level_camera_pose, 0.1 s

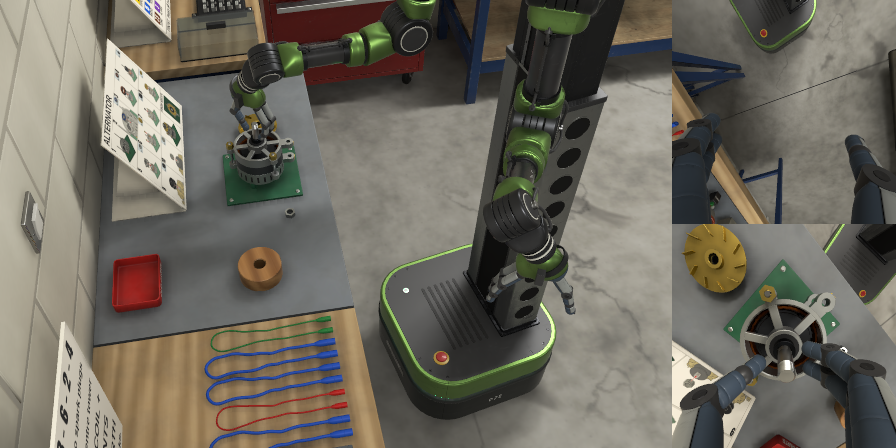R -241 1269 1409, 3 100 -2, 86 -4 -51, 38, tips 0 -28 146, 12 27 147, -12 27 147. L 340 1183 814, 0 100 0, 96 0 -28, 126, tips 0 75 145, 12 -74 147, -12 -74 147. Base. Camera 1439, -2 76 65, 100 3 0
R440817602503600498586496449038t500500500i500500500m500500500 L585796454500600500596500472126t500500500i500500500m500500500 B500500500

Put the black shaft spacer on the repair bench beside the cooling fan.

R440823602503600498586496449036t500502500i500498500m500498500
